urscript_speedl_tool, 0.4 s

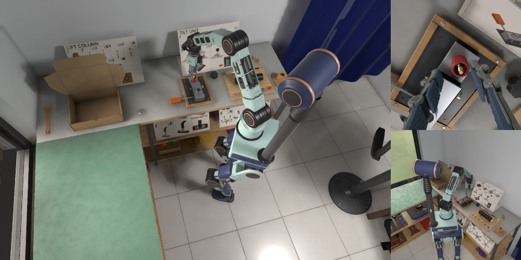R 56 1281 1107, 1 100 1, 44 -1 90, 46. Base. Camera 1392, 5 88 47, 100 -6 0

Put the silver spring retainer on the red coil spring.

speedl(in_tool([0.100, -0.191, -0.054, 0.00, 0.01, 0.42]), a=5)
rq_move(159)
set_base([0.000, 0.000, 0.000])
